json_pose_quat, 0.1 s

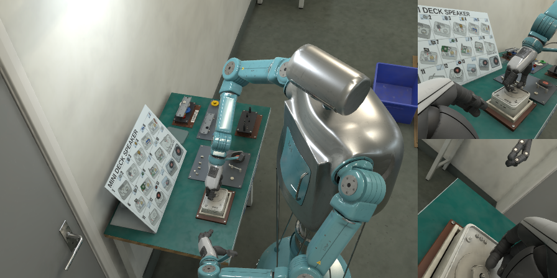R 357 -175 856, 1 1 -100, 65 76 1, 9, tips 18 30 106, 18 63 108, 6 43 74. L 398 85 938, -64 -37 -67, -50 86 0, 96, tips 15 12 123, 21 -106 124, 4 -106 125. Base. Camera 556 856 2367, -12 -65 -75, -97 25 -6
{"right": {"position": [0.357, -0.175, 0.856], "rotation": [0.003, 0.345, 0.939, 0.004], "gripper": 0.009, "thumb": [0.018, 0.030, 0.106], "index": [0.018, 0.063, 0.108], "middle": [0.006, 0.043, 0.074]}, "left": {"position": [0.398, 0.085, 0.938], "rotation": [0.391, 0.239, -0.882, 0.105], "gripper": 0.096, "thumb": [0.015, 0.012, 0.123], "index": [0.021, -0.106, 0.124], "middle": [0.004, -0.106, 0.125]}, "base": [0.000, 0.000, 0.000]}

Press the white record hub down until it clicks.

{"right": {"position": [0.357, -0.174, 0.856], "rotation": [0.003, 0.345, 0.939, 0.005], "gripper": 0.007, "thumb": [0.018, 0.032, 0.106], "index": [0.018, 0.061, 0.108]}}
